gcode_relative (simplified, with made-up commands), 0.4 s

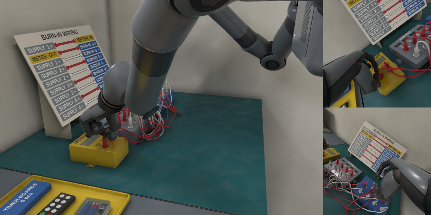R 537 -273 260, 8 18 -98, 98 18 11, 7, tips 18 30 108, 25 63 109, 6 44 75, -13 40 67. L 599 133 72, -3 -16 -99, -98 18 0, 0, tips 17 -36 104, 25 -56 106, 6 -45 64, -14 -43 56. Base. Camera 252 762 424, 26 -90 -35, -96 -28 0

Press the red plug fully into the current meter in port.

T2 G91 G1 X0.1 Y0.0 Z1.5 A0.0 B0.0 C0.0 S4.6
T2 M100 (thumb) -0.1 4.5 1.9
T2 M100 (index) 0.2 -4.4 1.5
T2 M100 (middle) 0.0 1.0 6.1
T2 M100 (ring) -0.1 1.5 5.1
